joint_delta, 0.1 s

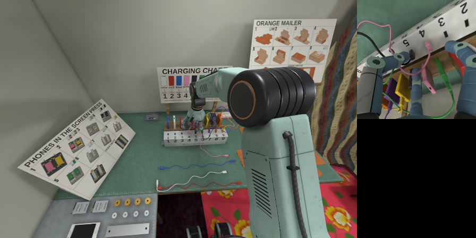R joints -6 29 87 -1 54 -20, 532 52 136, 0 0 -100, 90 44 0, 55, tips 0 -23 147, 53 31 147, -19 11 146. Torso joints 244. Base. Camera 55 200 695, 70 -8 -71, -12 -99 0

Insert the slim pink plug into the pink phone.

R492495489499517508501t500499500i500500500m500500500 B500500500
